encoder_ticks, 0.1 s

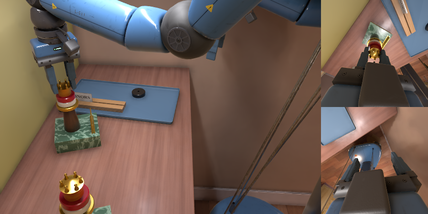R joints 3 -20 127 0 -102 -2, 322 -225 147, 9 0 -100, 0 -100 0, 94. L joints -3 30 72 0 -101 -33, 608 187 175, 0 0 -100, -59 -80 0, 34. Torso joints 823. Camera 152 677 561, 30 -75 -58, -93 -38 1
2077,1819,3490,2053,890,2021,94,2015,2387,2862,2051,895,1668,34,823

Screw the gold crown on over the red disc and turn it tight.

2076,1824,3487,2052,887,2022,94,2012,2387,2843,2046,913,1568,22,822
